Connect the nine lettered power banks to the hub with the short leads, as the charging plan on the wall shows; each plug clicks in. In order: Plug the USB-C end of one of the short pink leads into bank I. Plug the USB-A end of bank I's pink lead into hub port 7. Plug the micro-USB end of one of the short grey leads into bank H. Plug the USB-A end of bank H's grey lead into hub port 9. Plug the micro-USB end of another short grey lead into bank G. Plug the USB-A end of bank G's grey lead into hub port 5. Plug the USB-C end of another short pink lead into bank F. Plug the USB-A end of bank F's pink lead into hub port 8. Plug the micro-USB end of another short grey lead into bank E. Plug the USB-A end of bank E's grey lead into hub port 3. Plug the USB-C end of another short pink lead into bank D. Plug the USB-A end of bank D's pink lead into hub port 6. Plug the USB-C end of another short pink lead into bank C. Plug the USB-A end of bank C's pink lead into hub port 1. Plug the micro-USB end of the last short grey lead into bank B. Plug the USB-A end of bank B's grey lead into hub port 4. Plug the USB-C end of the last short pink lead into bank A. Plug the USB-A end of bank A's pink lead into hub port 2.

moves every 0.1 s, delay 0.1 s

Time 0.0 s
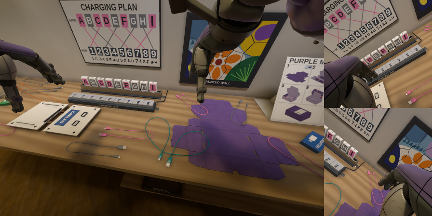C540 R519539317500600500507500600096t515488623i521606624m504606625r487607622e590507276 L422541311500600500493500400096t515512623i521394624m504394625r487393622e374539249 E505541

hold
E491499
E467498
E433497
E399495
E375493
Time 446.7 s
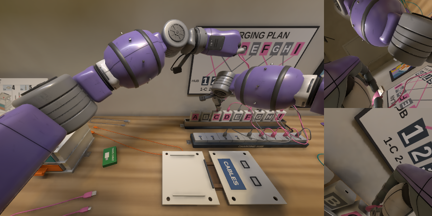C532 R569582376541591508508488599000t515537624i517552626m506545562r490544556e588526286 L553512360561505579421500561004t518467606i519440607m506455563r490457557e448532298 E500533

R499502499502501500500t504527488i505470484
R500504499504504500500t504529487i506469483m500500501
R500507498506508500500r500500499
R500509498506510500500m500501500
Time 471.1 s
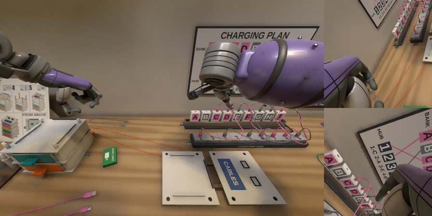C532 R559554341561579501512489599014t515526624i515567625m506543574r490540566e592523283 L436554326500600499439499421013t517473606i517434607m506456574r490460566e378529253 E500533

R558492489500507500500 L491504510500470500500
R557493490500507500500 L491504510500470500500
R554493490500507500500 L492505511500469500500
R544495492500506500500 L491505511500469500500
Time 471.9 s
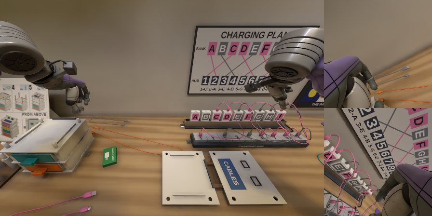C532 R594549334560580493526490596014t515526624i515567625m506543574r490540566e611523261 L428557335500600499521499402013t517473606i517434607m506456574r490460566e381527258 E500533

R499501501 L491505511500469500500
L491505511500469500500
L491504511500470501500
L491505511500469501500
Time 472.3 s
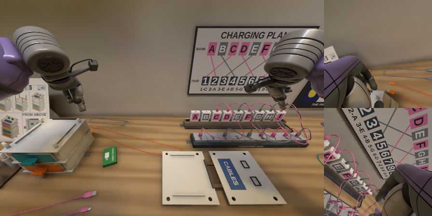C532 R594550334560579493526489596014t515526624i515567625m506543574r490540566e611523261 L424559339500600500561500421013t517473606i517434607m506456574r490460566e386525265 E500533

L491505510500470501500
L491505510500470500500e519493519
L491504510500471500500e520483516
L493502508500477501500e517481511
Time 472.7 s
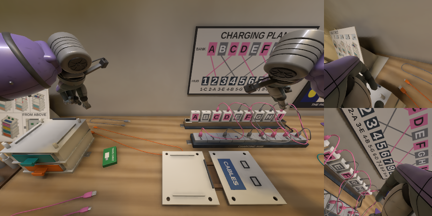C532 R593550334560579493526489596014t515526624i515567625m506543574r490540566e611523261 L421561344500600500589499454013t517473606i517434607m506456574r490460566e394524274 E500533

L495502505500484501500e513487508
L498501503500492500500e507493504
hold
hold
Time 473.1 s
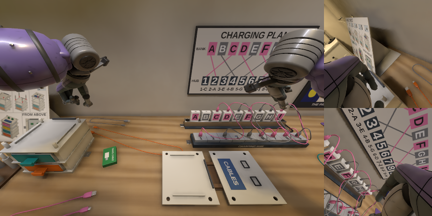C532 R593549334560579493526489596014t515526624i515567625m506543574r490540566e611523261 L419562346500600500596500473013t517473606i517434607m506456574r490460566e399518278 E500533

hold
B500498500
B500493500
B499484500
B499476500
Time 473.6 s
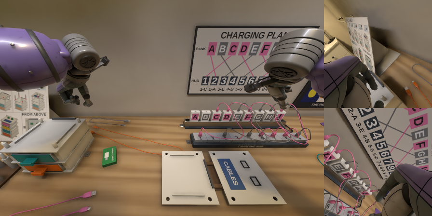C532 R594549334560579493526489596014t515526624i515567625m506543574r490540566e612523261 L419562346500600500596500472013t517473606i517434607m506456574r490460566e400518278 E500533

B499470501
B499468501
B499468500
B499473500
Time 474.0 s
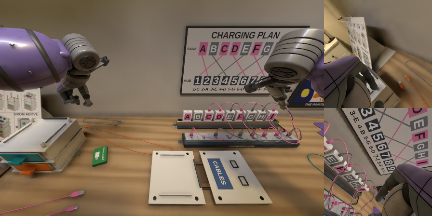C532 R594549334560579493526489596014t515526624i515567625m506543574r490540566e611523261 L419562346500600500596500472013t517473606i517434607m506456574r490460566e399518278 E500533

B500479500
B500487500
hold
hold
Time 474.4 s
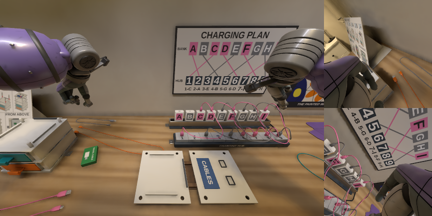C532 R593550334560580493526490596014t515526624i515567625m506543574r490540566e611523261 L419562346500600500596500472013t517473606i517434607m506456574r490460566e399518278 E500533

hold
hold
hold
hold
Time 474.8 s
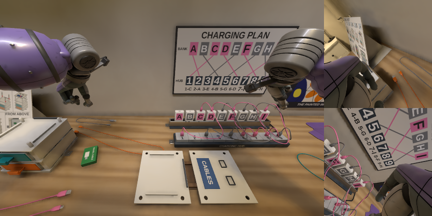C532 R594549334560579493526489596014t515526624i515567625m506543574r490540566e611523261 L419562346500600500596500472013t517473606i517434607m506456574r490460566e399518278 E500533

hold
L499507507503500499500t500499500i500501500
L500516515507500498500t500495500i500505500
L499528526512500497500
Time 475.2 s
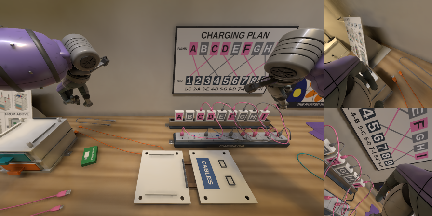C532 R593549334560579493526489596014t515526624i515567625m506543574r490540566e611523261 L419563347500600501596500472013t517472606i517434607m506456574r490460566e399519278 E500533

L498536534516500496500i500505500
L498541539518500495500i500505500
L498543540519500494500t500499500i500505500e503524507
L499543536517500495500t500498500i500505500e505523507
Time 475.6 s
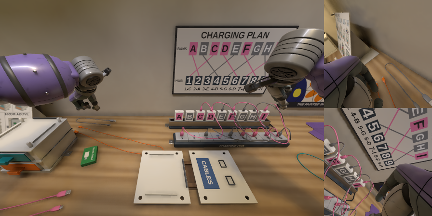C532 R593549334560579493526489596014t515526624i515567625m506543574r490540566e611523261 L418576360506598520596500472005t517468606i518439608m506456574r490460566e399527280 E500533

L499543530515500496500t500497500i500505500e506524507
L500540519510500497500t500497500i500505500e505523505
L500538509506500498500t500497500i500505500e503519502
L500529503t500497500i500504500
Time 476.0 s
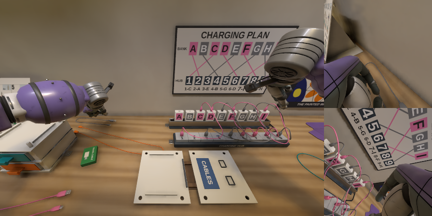C532 R593549334560579493526489596014t515526624i515567625m506543574r490540566e611523261 L418593373511592538596500472000t517465606i519445608m506456574r490460566e401536282 E500533

L500519501t500497500
L500510500t500497500i500502499
L500504500t500496500
Lt500495500
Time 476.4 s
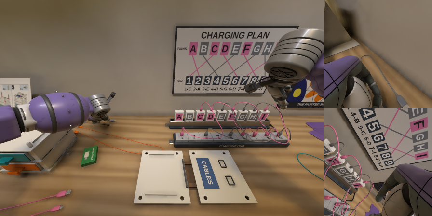C532 R593549334560579493526489596014t515526624i515567625m506543574r490540566e611523261 L418602374512591541596500472000t517462607i519448608m506456574r490460566e402541283 E500533

Lt500500499
Lt501498498i501503498m500500498r500500498
L501503503i501504498m500500497r500500497
L503507507m500500497
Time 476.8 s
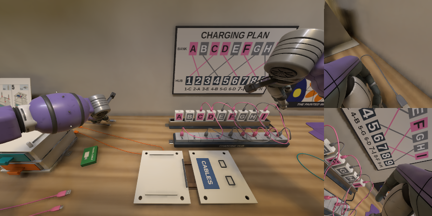C532 R593549334560579493526490596014t515526624i515567625m506543574r490540566e611523261 L418602374512591541596500472000t517460606i519449608m506456573r490459565e402541283 E500533

L504513511500501500500m500500497r500500497
L505516514500501501500m500500497r500499498
L504517512500501501500r500499498
L503514508
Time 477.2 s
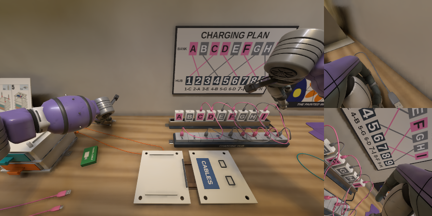C532 R593549334560579493526489596014t515526624i515567625m506543574r490540566e611523261 L420608379512591540596500471000t518460606i520449608m506456569r490459561e407544286 E500533

L501512504t500498499i500502499
L501510501
L500508500t500499499
L500506499
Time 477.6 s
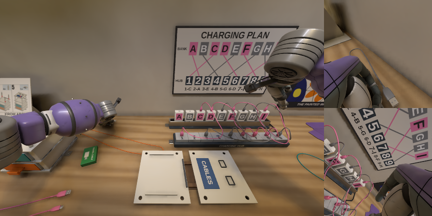C532 R593549334560579493526489596014t515526624i515567625m506543574r490540566e611523261 L420613380512591540596501471000t517460606i519449608m506456568r490459561e410547287 E500533

L499502497
L498501493i500501499
L496501489t500497498i501503498m500500499r500500499e489495494
L494501485m500500498r500500498
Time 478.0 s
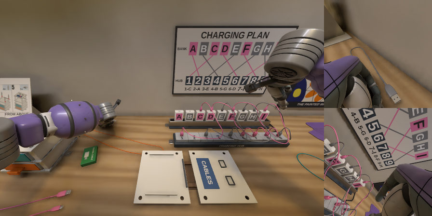C532 R593549334560579493526489596014t515526624i515567625m506543574r490540566e611523261 L420613378512591540596501471000t518461606i519449607m506456568r490459561e409548287 E500533

L494501483t500496499i501504498m500500497
L495501483r500499498
L496501486m500499498
L497500491r500499499
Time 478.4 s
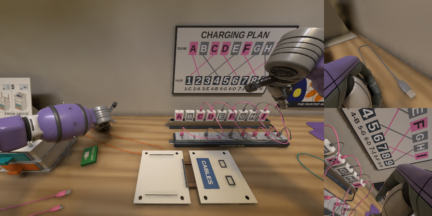C532 R593549334560580493526489596014t515526624i515567625m506543574r490540566e611523261 L418613372512591541596501471000t518460606i520449608m506456566r490458558e403546283 E500533

L499497496r500500499
L500494502
L503490509
L504489515
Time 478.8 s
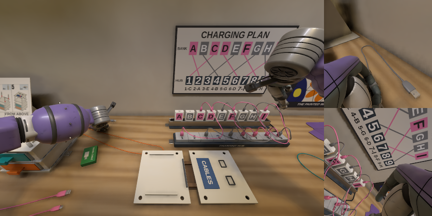C532 R594549334560579493526489596014t515526624i515567625m506543574r490540566e611523261 L417612371512591540596501471000t517460606i520449608m506455565r490458557e401545281 E500533

L506491522t501498499i500502499m500500501r500500501
L508496528t500499499i500501499m500501502r500501502e526500517
L509499531e531502517
L509499531m500501502r500501502e534504517
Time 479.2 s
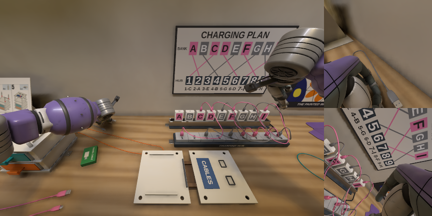C532 R593549334560579493526489596014t515526624i515567625m506543574r490540566e611523261 L420609380512591540596500471000t517461606i520449608m506456566r490458559e408545286 E500533

L507502524
L504505517m500500501
L502509509
L501511503
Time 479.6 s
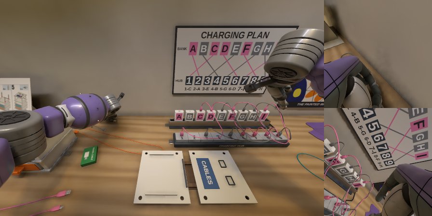C532 R593549334560579493526489596014t515526624i515567625m506543574r490540566e611523261 L422610389512591540596500471000t517461606i520449607m506456567r490459560e420547292 E500533

L500509500
L500506499
L500503498
L499501495
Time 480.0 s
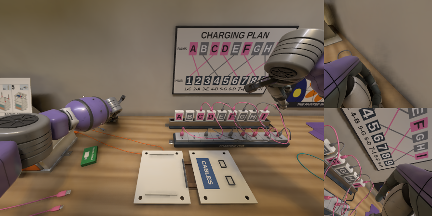C532 R593549334560579493526489596014t515526624i515567625m506543574r490540566e611523261 L423613390512591540596501471000t517461606i520449607m506456568r490459560e422550293 E500533

L499501491
L499501487
L499501486
L499501486
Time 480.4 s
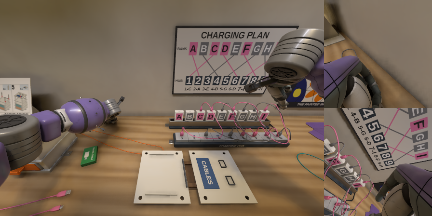C532 R593549334560579493526489596014t515526624i515567625m506543574r490540566e611523261 L422613385511591541596501471000t518460605i520449607m506456568r490459560e418549291 E500533

L500501489
L500500493
L500494498
L501489502e500491501
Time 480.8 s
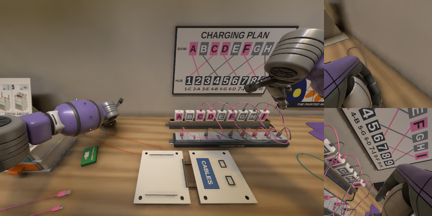C532 R593549334560579493526490596014t515526624i515567625m506543574r490540566e611523261 L422613381511591540596501471000t518460606i520449607m506456568r490459560e413548289 E500533

L501490503
L501495501
hold
hold
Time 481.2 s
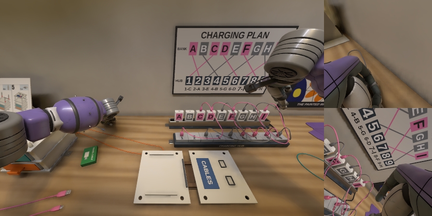C532 R593549334560579493526489596014t515526624i515567625m506543574r490540566e611523261 L422610382512591540596501471000t517461606i520449607m506456568r490459560e413546289 E500533

L499497498498505501500i500501499
L497495496496511502500t500502500i499497500m500500502r500500502
L494492496493519503500t500508501i499490500m500500505r500501504
L492490496491524504500t500511501i498485501m500500505r500501505
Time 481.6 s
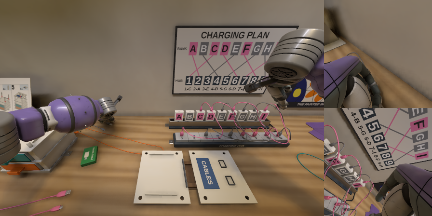C532 R593549334560579493526490596014t515526624i515567625m506543574r490540566e611523261 L422609381514592536592501462000t517461606i519447607m506456569r490459561e410545288 E500533

L491487497490527506500t500511502m500500505r500501504
L492487498491528507500t500506500i499493500m500500502
L493488498492529508500m500500501r500500501e490487494
L493488499492529509500
